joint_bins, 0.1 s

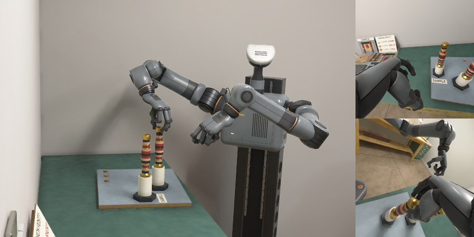R joints 124 94 -108 105 142 -68 -48, 517 -258 269, 0 -1 -100, 28 96 -1, 35, tips 16 21 124, 26 73 124, 6 72 125, -13 41 67. L joints 74 37 -39 87 79 -80 41, 633 -23 259, -28 -33 -90, -89 44 11, 25, tips 18 -18 108, 26 -74 109, 6 -44 75, -13 -40 66. Torso joints 616. Camera 2174 550 648, -90 -40 -18, -41 91 4

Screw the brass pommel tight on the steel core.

118 113 137 109 137 101 91 95 128 128 128 128 128 128 128 128 128 128 128 128 128 128 128 128 128 128 128 66 128 128 128 128 128 128 128 128 128 128 128 128 128
